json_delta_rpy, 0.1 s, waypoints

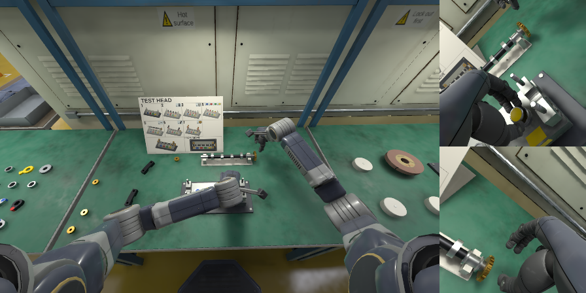R 624 -202 124, 0 0 -100, 100 2 0, 40, tips 15 19 124, 24 74 126, 6 74 125, -10 40 66, -21 39 60. L 422 -64 80, 0 0 -100, -99 17 0, 19, tips 14 -30 124, 24 -64 125, 6 -63 125, -10 -42 58, -21 -41 52. Base. Camera 112 -2 710, 66 -1 -75, -2 -100 0

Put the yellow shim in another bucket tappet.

{"right": {"position": {"x": -0.1, "y": 1.0, "z": 0.4}, "rotation": {"roll": -0.1, "pitch": -0.3, "yaw": 0.4}, "thumb": {"thumb_x": 0.0, "thumb_y": -0.8, "thumb_z": 0.5}, "index": {"index_x": 0.0, "index_y": -0.1, "index_z": 0.0}, "middle": {"middle_x": 0.0, "middle_y": 0.1, "middle_z": 0.0}, "ring": {"ring_x": -0.1, "ring_y": -0.1, "ring_z": -0.4}, "little": {"little_x": 0.2, "little_y": -0.1, "little_z": 0.1}}, "left": {"position": {"x": -0.5, "y": -0.1, "z": -0.7}, "rotation": {"roll": 0.4, "pitch": 0.2, "yaw": -0.3}, "grip": 0.22, "thumb": {"thumb_x": 0.0, "thumb_y": 1.5, "thumb_z": 0.0}, "index": {"index_x": 0.1, "index_y": -0.2, "index_z": 0.1}, "middle": {"middle_x": 0.0, "middle_y": -2.0, "middle_z": 0.0}, "ring": {"ring_x": -0.1, "ring_y": 0.9, "ring_z": 4.0}, "little": {"little_x": 0.2, "little_y": 1.0, "little_z": 3.5}}, "base": {"forward": 0.0, "left": -0.1, "turn_left": 0.0}}
